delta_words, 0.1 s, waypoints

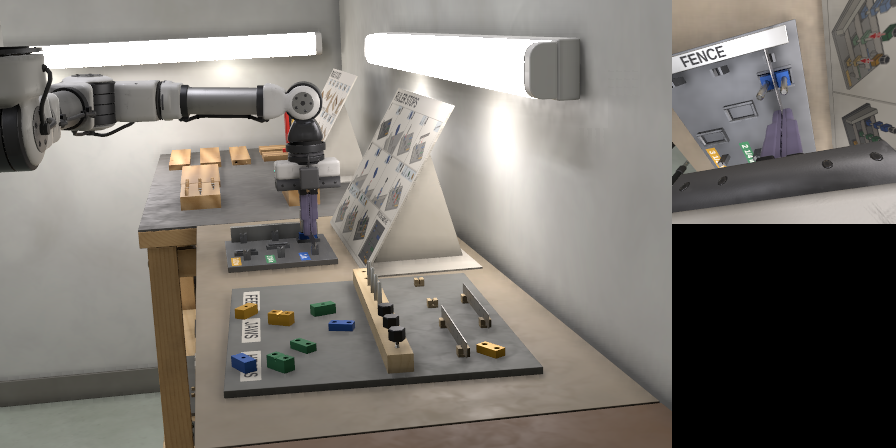R -64 359 1662, 0 100 0, 99 0 14, 0. Base. Camera 404, -1 21 98, 100 5 0

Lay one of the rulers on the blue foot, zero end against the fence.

R down 1 away 1 tipaway 0 open 10 B500500500
